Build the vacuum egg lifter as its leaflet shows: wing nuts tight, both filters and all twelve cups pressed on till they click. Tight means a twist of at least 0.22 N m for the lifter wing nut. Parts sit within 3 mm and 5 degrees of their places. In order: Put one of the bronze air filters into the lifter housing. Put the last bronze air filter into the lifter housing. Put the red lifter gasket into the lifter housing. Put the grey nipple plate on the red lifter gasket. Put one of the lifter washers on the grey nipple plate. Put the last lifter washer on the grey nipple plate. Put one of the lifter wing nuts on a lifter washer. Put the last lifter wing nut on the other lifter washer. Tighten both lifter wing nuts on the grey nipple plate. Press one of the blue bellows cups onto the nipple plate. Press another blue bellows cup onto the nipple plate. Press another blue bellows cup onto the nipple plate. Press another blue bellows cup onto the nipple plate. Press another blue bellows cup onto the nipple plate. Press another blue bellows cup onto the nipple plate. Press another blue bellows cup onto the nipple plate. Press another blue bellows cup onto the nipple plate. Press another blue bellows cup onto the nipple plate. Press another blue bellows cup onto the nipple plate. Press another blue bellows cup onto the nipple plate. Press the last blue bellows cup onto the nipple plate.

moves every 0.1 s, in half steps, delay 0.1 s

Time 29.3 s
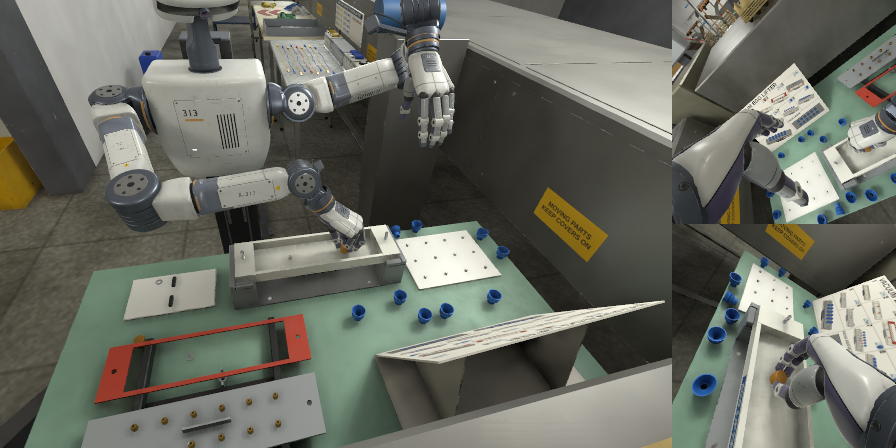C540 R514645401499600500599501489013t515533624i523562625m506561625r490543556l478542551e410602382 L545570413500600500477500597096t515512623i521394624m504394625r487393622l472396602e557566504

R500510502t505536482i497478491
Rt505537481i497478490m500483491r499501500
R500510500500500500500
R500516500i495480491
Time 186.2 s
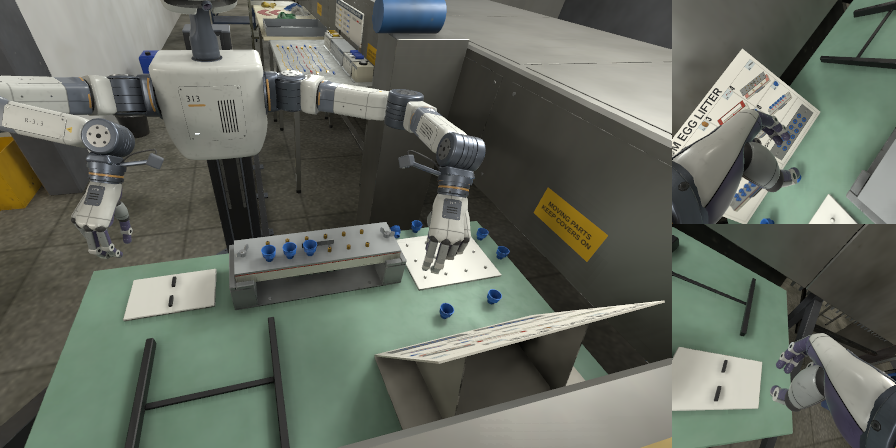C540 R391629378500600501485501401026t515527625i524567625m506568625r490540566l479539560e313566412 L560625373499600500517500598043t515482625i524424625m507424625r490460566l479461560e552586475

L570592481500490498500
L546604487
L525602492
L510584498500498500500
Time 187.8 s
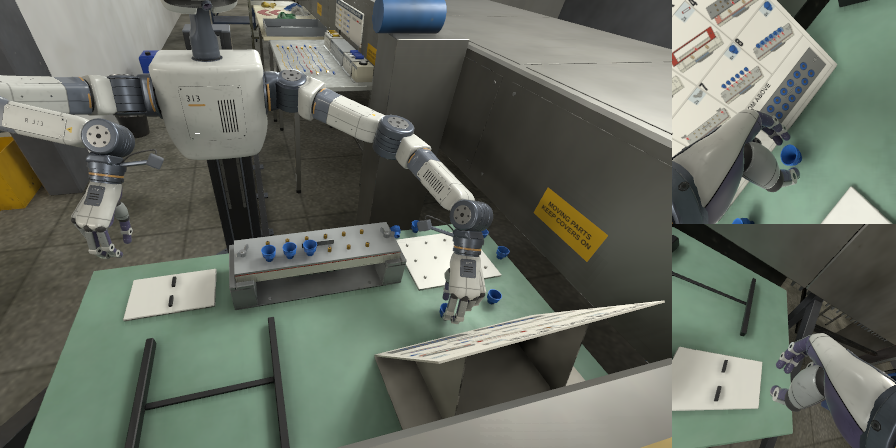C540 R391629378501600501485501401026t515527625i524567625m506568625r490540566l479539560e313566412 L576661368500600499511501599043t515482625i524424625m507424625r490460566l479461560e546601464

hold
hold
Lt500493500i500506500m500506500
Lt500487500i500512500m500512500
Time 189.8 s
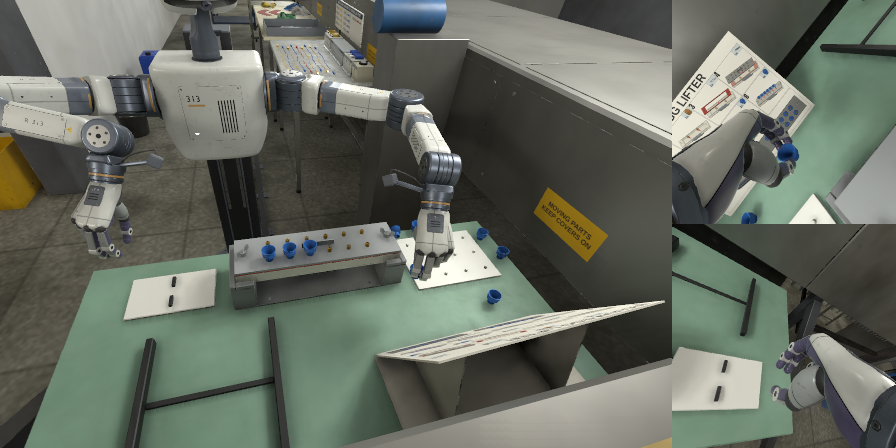C540 R391629378501600501485501401026t515527625i524567625m506568625r490540566l479539560e313567412 L554636376501600499511501599018t515469623i524435625m506436624r490459557l479460552e554588482

L390478538r499499499l500499499
L392478538
L392478538
L392476538
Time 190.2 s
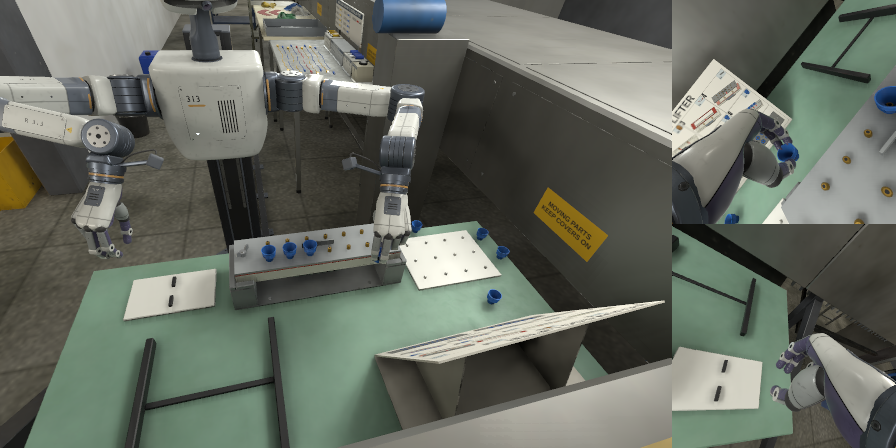C540 R391629378501600501485501401026t515527625i524567625m506568625r490540566l479539560e313567412 L530631385501600499511501599018t515469623i524435625m506436624r490458556l478458551e555587488

L390478538e499488494
L397480535e497484488
L408488530
L443506520
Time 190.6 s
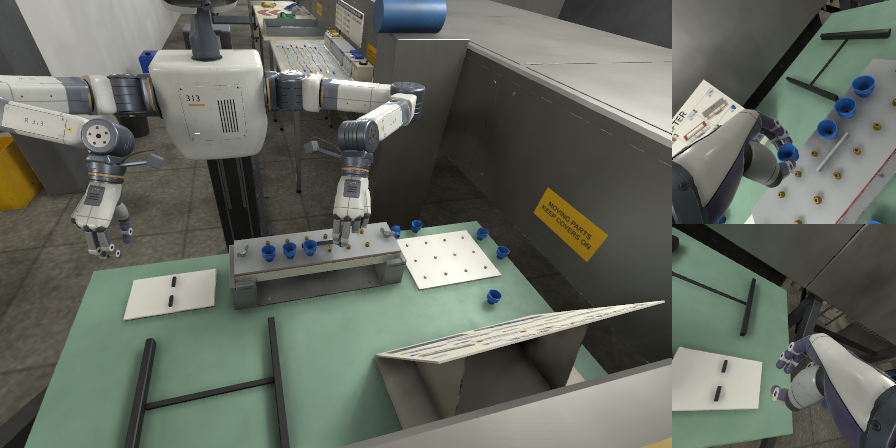C540 R391629378501600501485501401026t515527625i524567625m506568625r490540566l479539560e313566412 L511627391501600499511501599018t515469623i524435625m506436624r490458556l478458551e555584487

L475522508
L499522502
hold
hold
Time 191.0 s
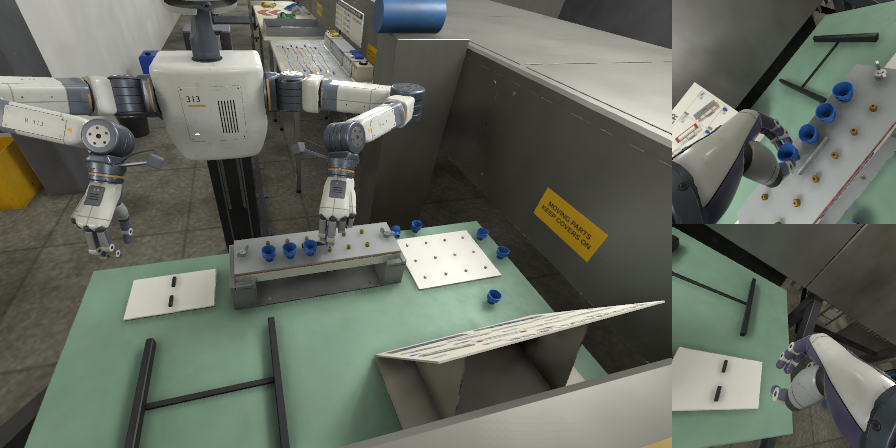C540 R391629378501600501485501401026t515527625i524567625m506568625r490540566l479539560e313567412 L503630394501600499511501599018t515469623i524435625m506436624r490458556l478458551e555585486

hold
L500506498t503470487i497518494m500514494r500499500
L501512496t503468486i497519493m500515494
L503516493
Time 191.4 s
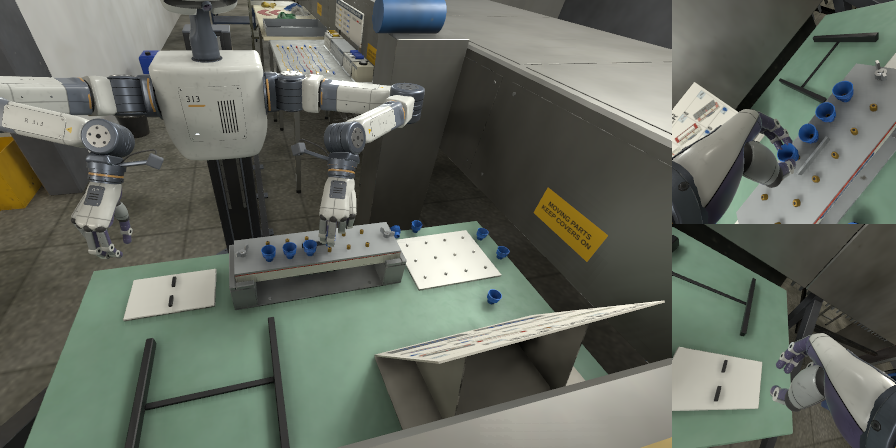C540 R391629378501600501485501401026t515527625i524567625m506568625r490540566l479539560e313567412 L504630393500600499511501599018t515469623i524435625m506436624r490458556l478458551e555585486

L504516493
L501514498
L500514500
L500514500
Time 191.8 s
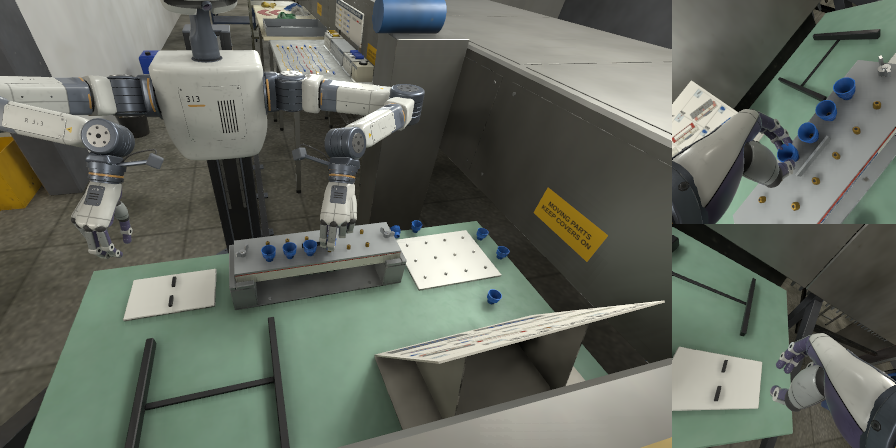C540 R391629378501600501485501401026t515527625i524567625m506568625r490540566l479539560e313567412 L504633393501600499511501599019t514469623i524435625m507435624r490457556l478458551e555586485

Lt505467485m499516493
L500502500
hold
hold
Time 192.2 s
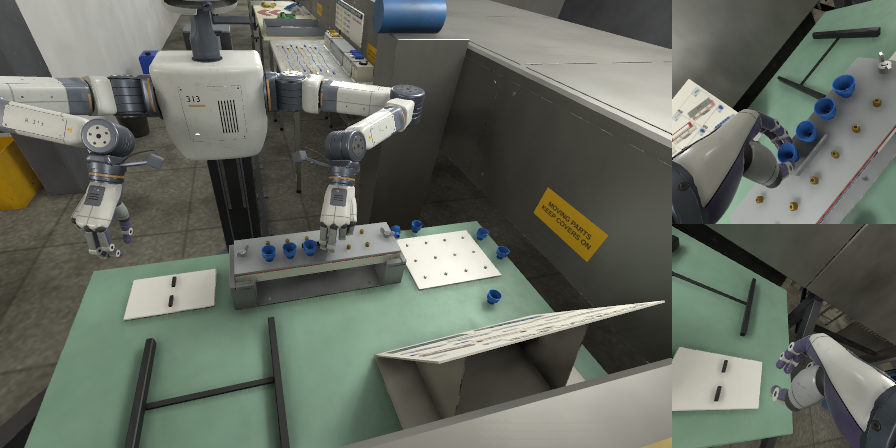C540 R391629378501600501485501401026t515527625i524567625m506568625r490540566l479539560e313567412 L504634393500600499511501599021t513471624i524435625m507435625r490457556l478458551e555586485

L500508500t507463483m498516492
L500516500i497520492
L500522500t507462482
L500526500
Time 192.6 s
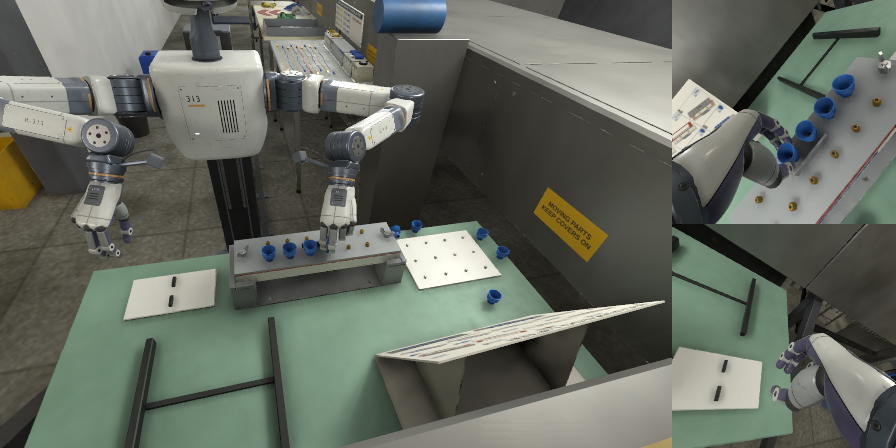C540 R391629378501600501485501401026t515527625i524567625m506568625r490540566l479539560e313567412 L504634393500600499511501599021t513471624i524435625m505436624r490457556l478458551e555587485

L500526500
Lt507461482i497519493m501516493
hold
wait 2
L498510500t503479493i498509497m499508497
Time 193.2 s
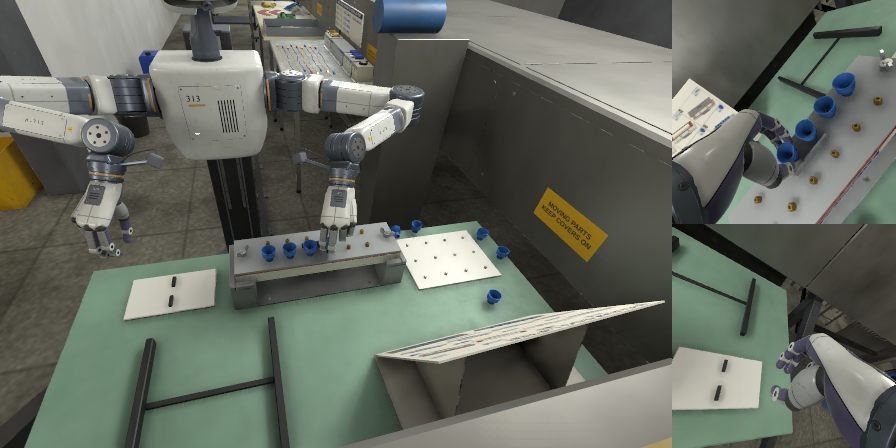C540 R391629379501600501485501401026t515527625i524567625m506568625r490540566l479539560e313567412 L504635392501600498511502599020t513471624i525436624m506436623r490457556l478458551e555587485

L498500500t501500500i499500500m500501500
L498498500t500502500i500498500m500498500
Lt500504500i500496500m500496500
Lt501507499i500493500m500492500r500501502l500501501
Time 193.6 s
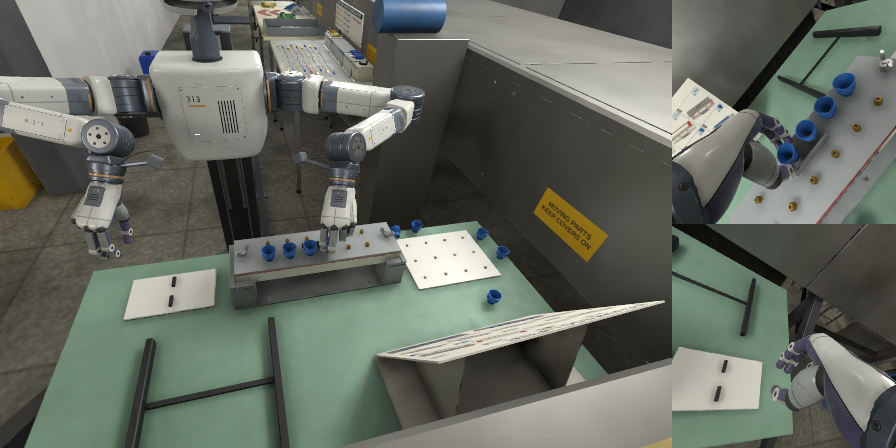C540 R391629378500600501485501401026t515527625i524567625m506568625r490540566l479539560e313567412 L504635392500600499511501599025t513474624i525433625m506434624r490457556l478458551e555587485

Lt502508500i499493500m500491501r500501504l500500503
Lt502505501i499497501m500495502l500501503
L501492498t501503501i499497501m500497501r500501506l501502506
L501478498
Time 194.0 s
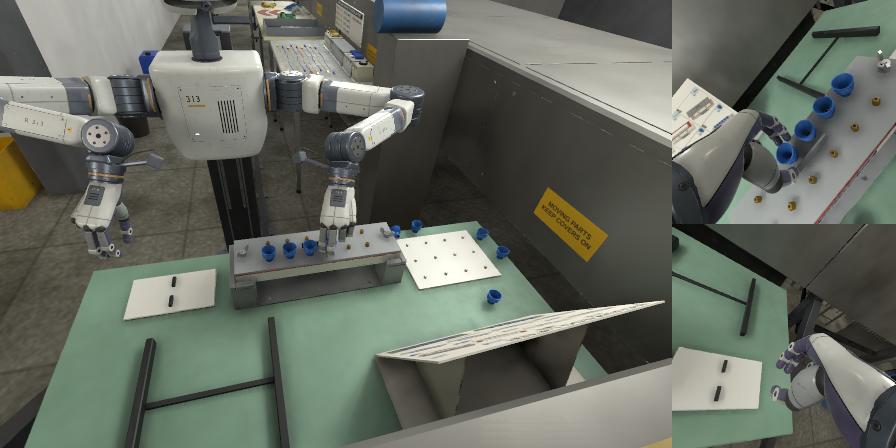C540 R391629378501600501485501401026t515527625i524567625m506568625r490540566l479539560e313567412 L504635393500600499511501599040t515481624i524427625m506425625r490458560l478459554e555587485

L507456504r500501505l500500503
L518434514i500499500r500500502l500500502
L541436533r500500502
L568464554
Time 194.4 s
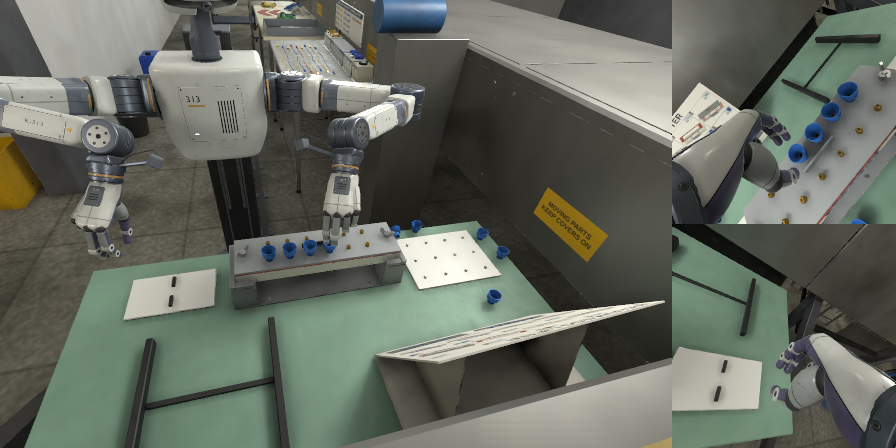C540 R391629378501600501485501401026t515527625i524567625m506568625r490540566l479539560e313567412 L506625394501600499511501599043t515482624i524425626m506424625r490459565l478460559e555585487

L588496568
L595514572
L593518572
L591520573
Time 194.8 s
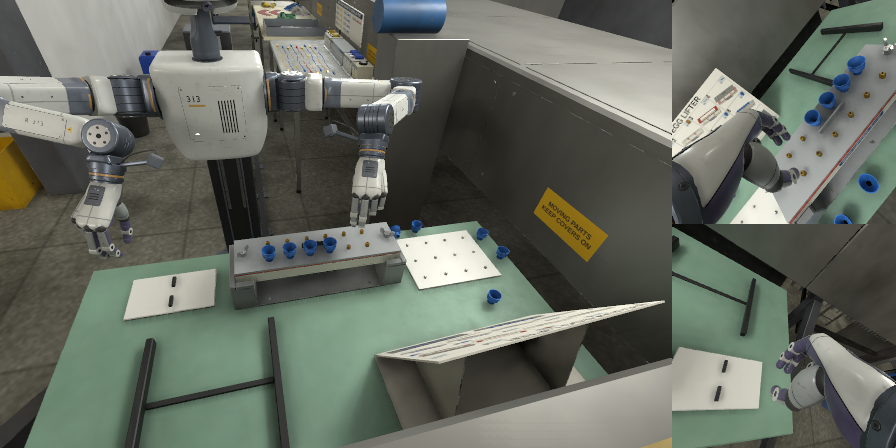C540 R392629378501600501485501401026t515527625i524567625m506568625r490540566l479539560e313567412 L523624407500600499511501599043t515482624i524424626m506424625r490459566l478461559e557586505

L591520573502500501500
L594522574
L596522574
Re500498500 L595522572e477510575
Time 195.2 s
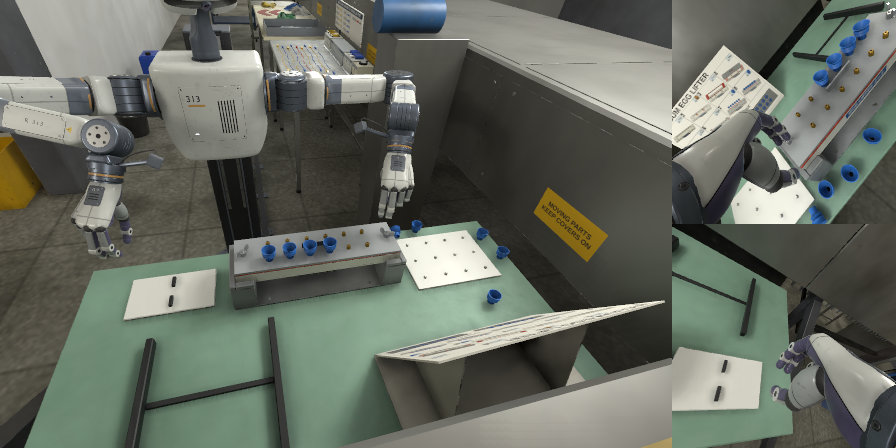C540 R391629378501600501485501401026t515527625i524567625m506568625r490540566l479539560e313567412 L541628422500600500511500599043t515482624i524424626m506424625r490459566l478461559e555587525

L593520571e476512565
L593520571e477512559
L588534569e479506548
L581552565e481506540
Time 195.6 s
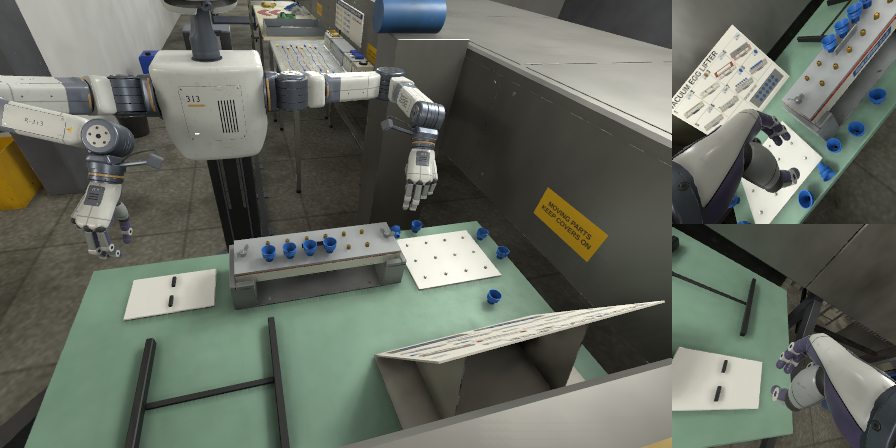C540 R391629378501600501485501401026t515527625i524567625m506568625r490540566l479539560e313566412 L560632436500600500511500599043t515482624i524424626m506424625r490459566l478461559e550589539

L565570550
L545586533
L523584517
L508564506
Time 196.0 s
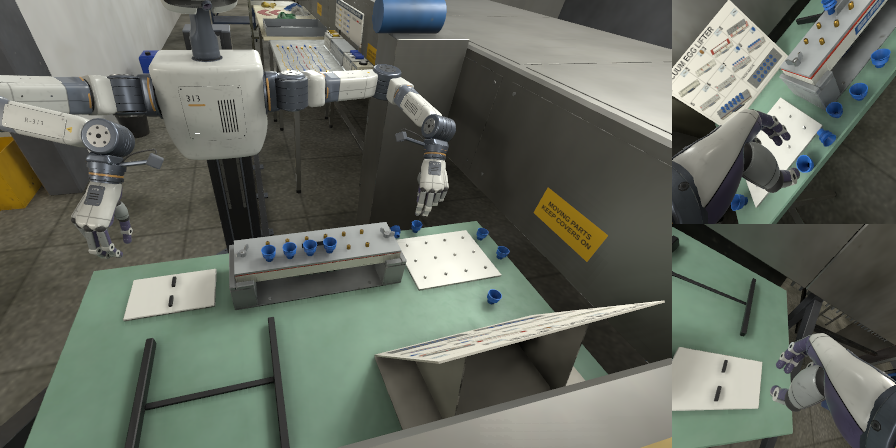C540 R391629378501600501485501401026t515527625i524567625m506568625r490540566l479539560e313566412 L571647445499600500511500599043t515483624i524424626m506424625r490459566l478461559e547590544

L500538502
hold
hold
L500500500
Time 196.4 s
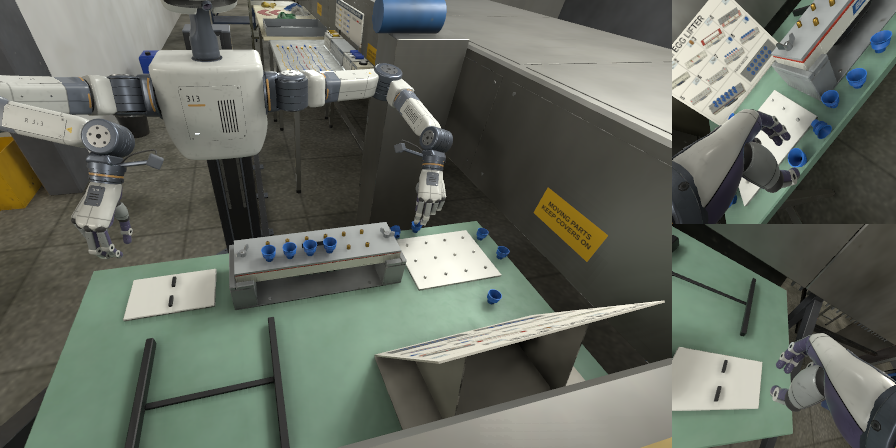C540 R391629378501600501485501401026t515527625i524567625m506568625r490540566l479539560e313566412 L572654446500600500511500599043t515483624i524424626m506424625r490459566l478461559e548589544

hold
L500502500
L502508500500498500500
L504518499
L503530497
L501536498
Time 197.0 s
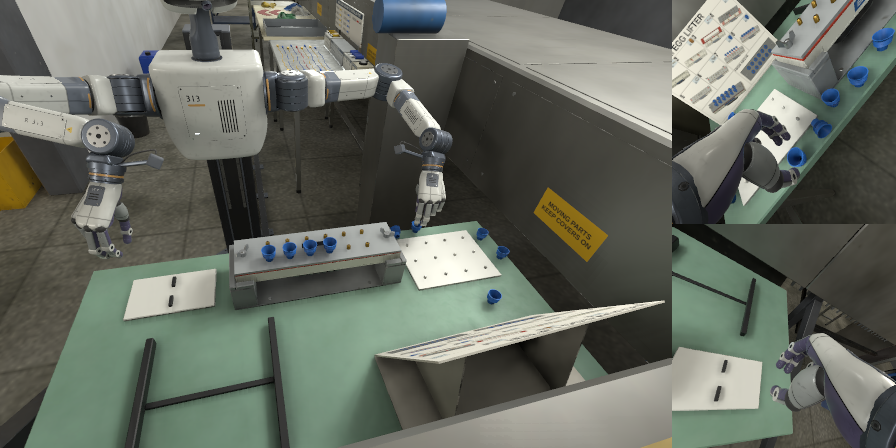C540 R391629378501600501485501401026t515527625i524567625m506568625r490540566l479539560e313566412 L572655446500600500510500599043t515483624i524424626m506424625r490459566l478461559e548589543

L501534498
L500528500
L500516502
hold
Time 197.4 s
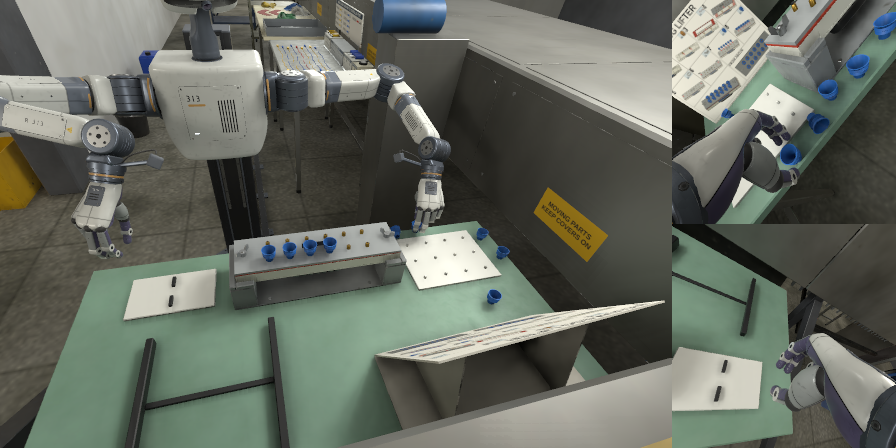C540 R391629378501600501485501401026t515527625i524567625m506568625r490540566l479539560e313566412 L573662445500600500510500599043t515483624i524424626m506424625r490459566l478461559e549589541

hold
Lt500494500i500507500m500505500
Lt500488500i500513500m500511500
Lt500488500i500513500m500511500
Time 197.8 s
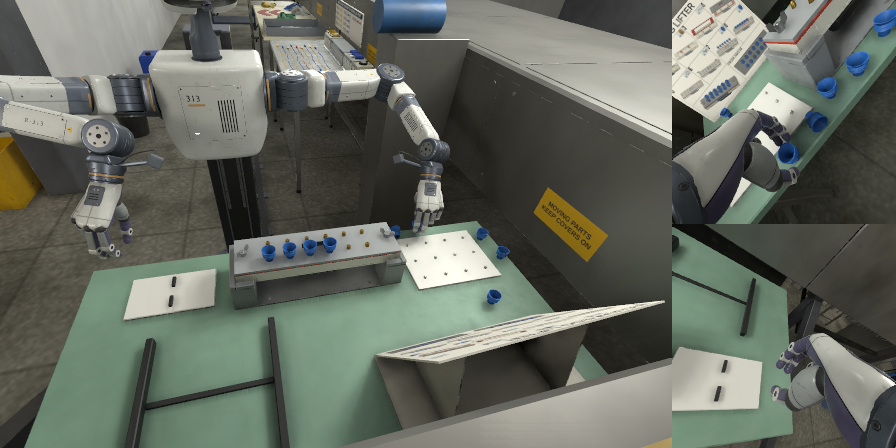C540 R391629378501600501485501401026t515527625i524567625m506568625r490540566l479539560e313566412 L573662446500600500510500599037t515479624i524428626m506427625r490459566l478461559e549589541

Lt500490500i500506500m500510500
Lt501495499i499504499m500502499l501500500
Lt502482494i498509497m500506497r500500498l501500498
Lt503470488i497515494m500512494r500500497
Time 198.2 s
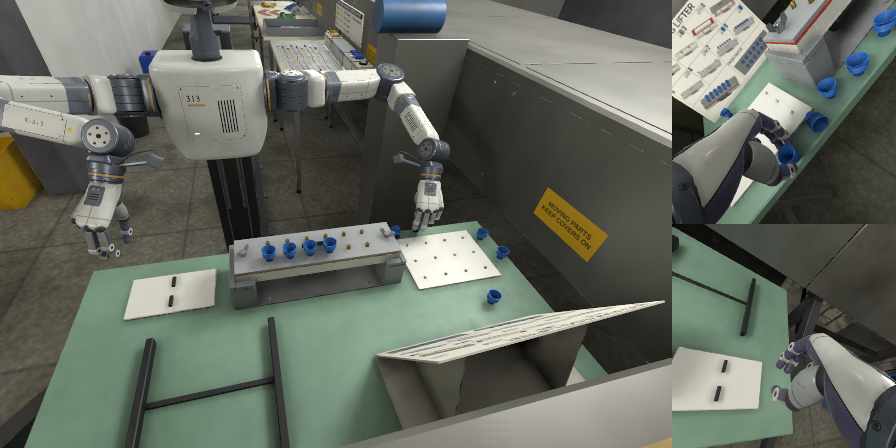C540 R391629378501600501485501401026t515527625i524567625m506568625r490540566l479539560e313566412 L573662446500600500510500599024t515474625i524435626m506434626r490459566l478461559e549589541

Lt504467486i497517493m500514493l501500497
L500498500t504468487i497519493m499516493r500500497
L500486498r500500497l501500498
L500470498t504470488i498518494l500500498
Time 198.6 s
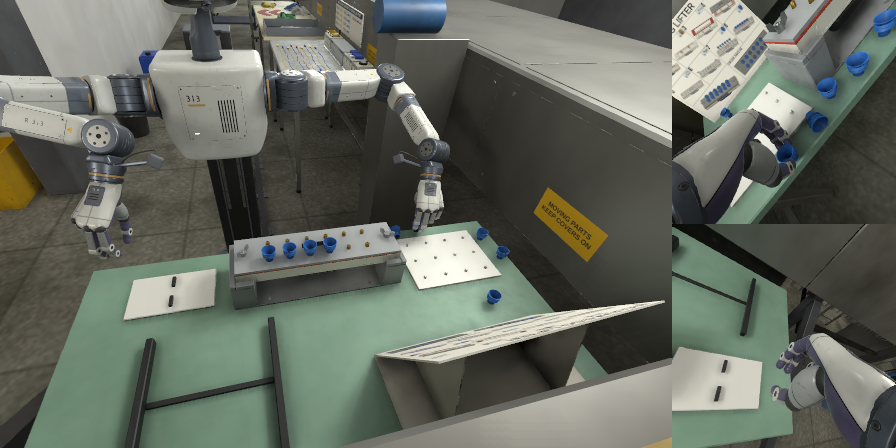C540 R391629378501600501485501401026t515527625i524567625m506568625r490540566l479539560e313566412 L573662446500600500510500599018t515470624i523437625m506436624r490460562l479461556e549589541

L498444499r500500497l500500498e493504514
L495420495e492508516
L487400487t504469487m500514495r500499497l500499498
L476396479
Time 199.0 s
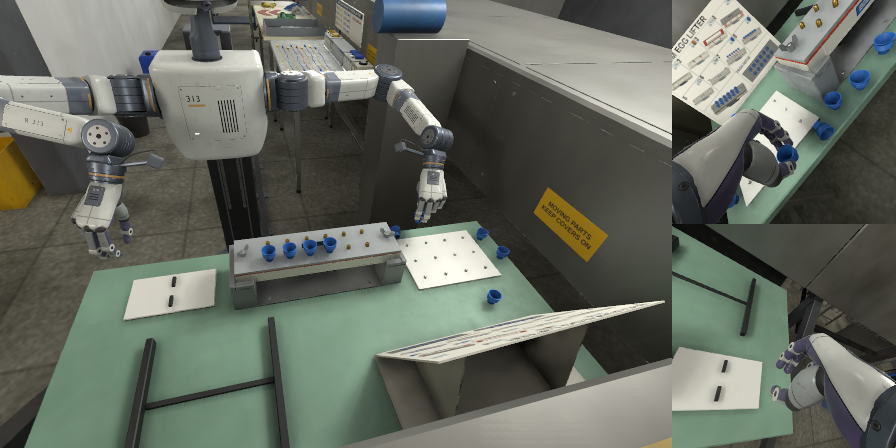C540 R391629378501600501485501401026t515527625i524567625m506568625r490540566l479539560e313566412 L572650445500600500510500599018t515470624i524438625m505436624r490460559l479460554e548590543

L459402467
L446416453m500514494r500499498l500499499
L432434440
L425450434500500500500
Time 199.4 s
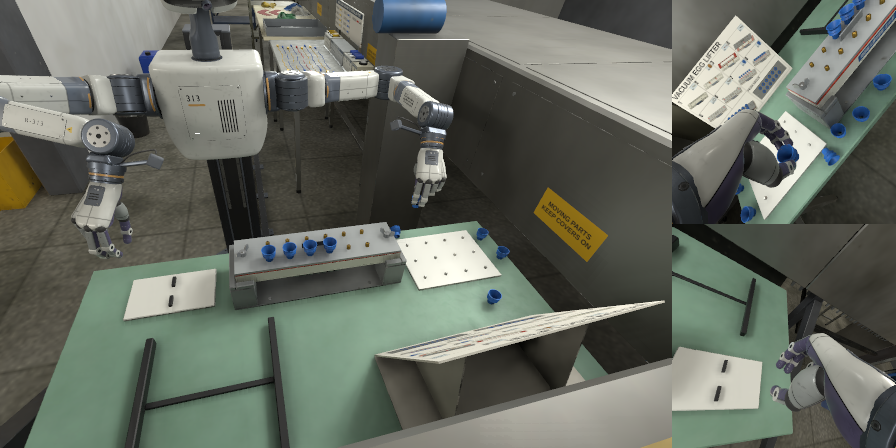C540 R391629378501600501485501401026t515527625i524567625m506568625r490540566l479539560e313566412 L563632438500600500510500599018t515470624i524438625m507436625r490458557l478459552e549589541

L419468429r499499499l500499499
L415482426
L412490424
L415492426
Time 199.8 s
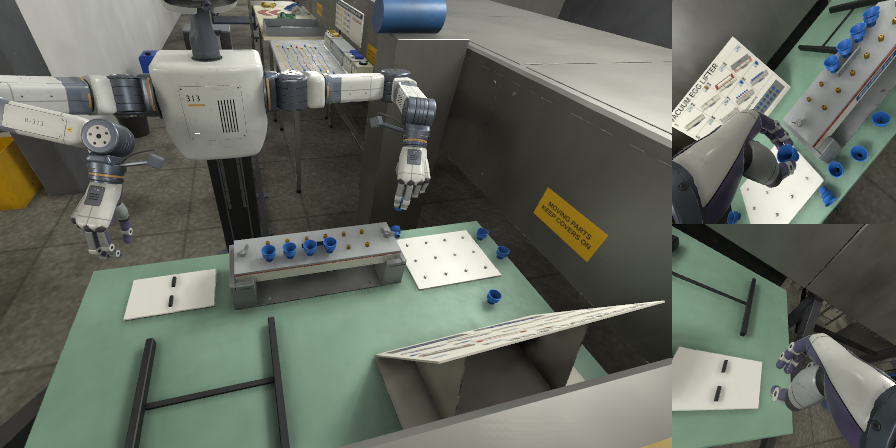C540 R391629378500600501485501401026t515527625i524567625m506568625r490540566l479539560e313566412 L549626425500600500510500600018t515470624i524438625m507436625r490458556l478458551e553587530

L415492426
L415492426
L415494426
L415496426e501490401
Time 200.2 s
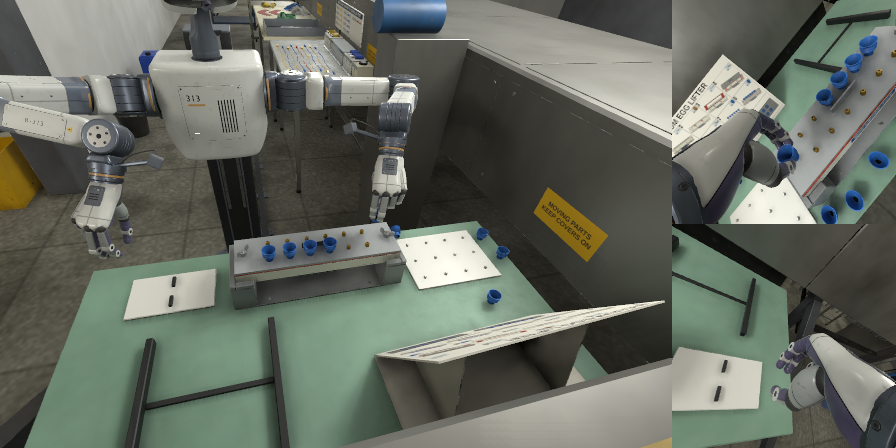C540 R391629378500600501485501401026t515527625i524567625m506568625r490540566l479539560e313566412 L530624409500600500510500600018t515470624i524438625m507436625r489457556l478458551e557586513

L425508434e498490412
L438520447e496496429
L464530471e494502458
L485532489
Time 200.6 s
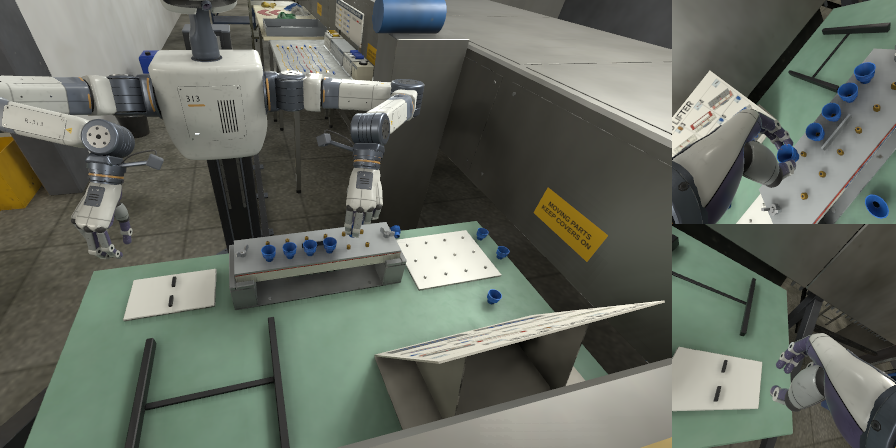C540 R391629378500600501485501401026t515527625i524567625m506568625r490540566l479539560e313566412 L516626396500600500510500599018t515470624i524438625m507436625r489457556l478458551e557585496

L500522500
hold
hold
hold
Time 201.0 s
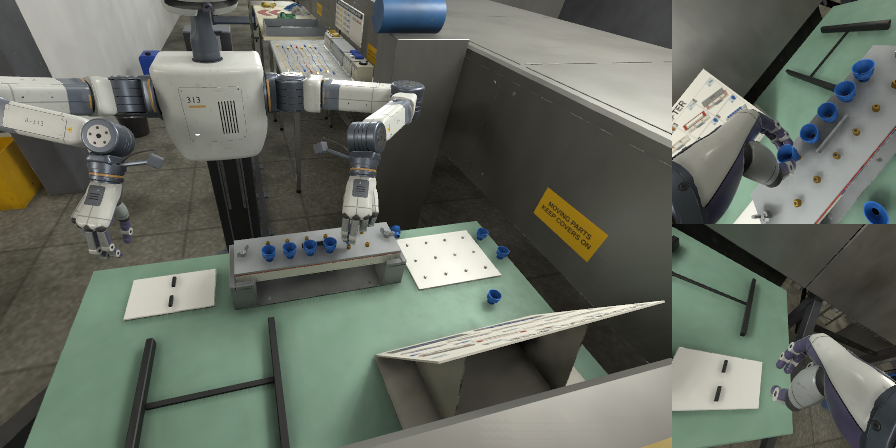C540 R392629378501600501485501401026t515527625i524567625m506568625r490540566l479539560e313567412 L516630396500600500510500600018t515470624i524438625m507436625r489457556l478458551e556586494

L500504498m498515493
L499510496
L501514494
L503516495t505468486
L501516498
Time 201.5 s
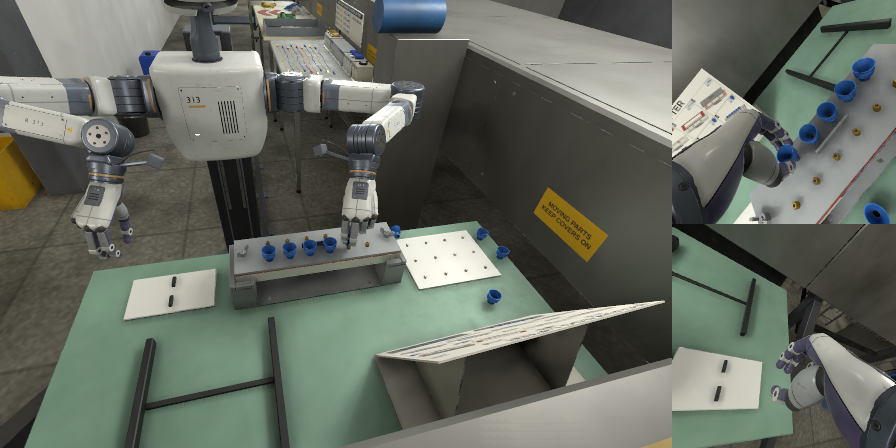C540 R391629378501600501485501401026t515527625i524567625m506568625r490540566l479539560e313567412 L516631395500600500510500599018t515470624i524438625m505436625r489457556l478458551e556586493

L500516500
Lt505467486i497518493m500516493
hold
Lt504467485
